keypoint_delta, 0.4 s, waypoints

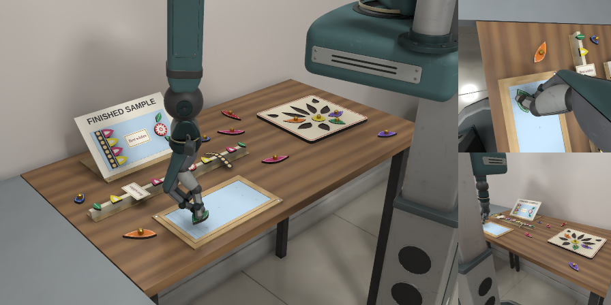R -58 625 899, 59 80 -10, -79 60 14, 0, tips 45 46 119, 21 45 120, 5 40 64. Base. Camera 671, 0 48 88, 100 0 0

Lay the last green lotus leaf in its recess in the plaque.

R577501594502500540502500532t498501500i500500500m500500500 B500500500
